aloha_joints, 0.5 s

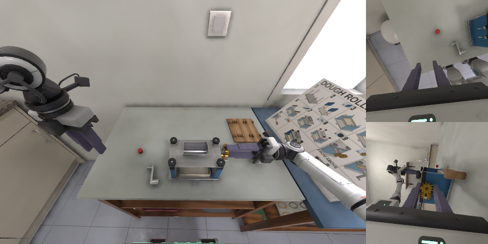R joints 17 50 -32 77 146 -81 -15, 409 -182 88, 0 100 0, -2 0 -100, 39. L joints 112 68 -104 123 -79 91 -137, 370 290 177, 0 0 -100, -19 -98 0, 37. Torso joints 355. Base. Head 0 46. Camera 151 0 525, 70 0 -72, 0 -100 0
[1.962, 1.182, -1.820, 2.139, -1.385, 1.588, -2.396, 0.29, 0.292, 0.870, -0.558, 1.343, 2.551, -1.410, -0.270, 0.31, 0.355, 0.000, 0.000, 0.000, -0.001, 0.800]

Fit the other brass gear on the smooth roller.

[1.962, 1.182, -1.820, 2.139, -1.385, 1.588, -2.396, 0.29, 0.289, 0.865, -0.560, 1.353, 2.548, -1.397, -0.268, 0.01, 0.355, 0.000, 0.000, 0.000, -0.003, 0.800]
